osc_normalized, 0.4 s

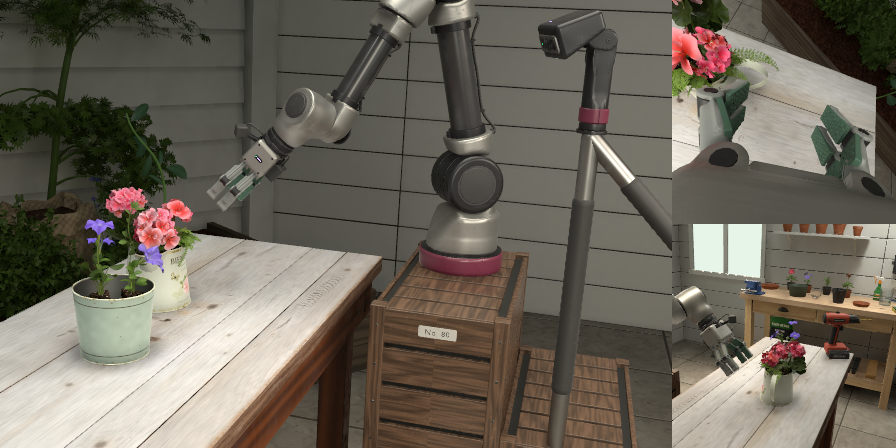R 724 132 191, 68 5 -73, 6 -100 -1, 90. Camera 44 1690 563, 27 -93 -24, -96 -28 4

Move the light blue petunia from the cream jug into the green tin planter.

[-0.020, -0.020, 0.034, 0.000, 0.013, -0.008, -1.00]
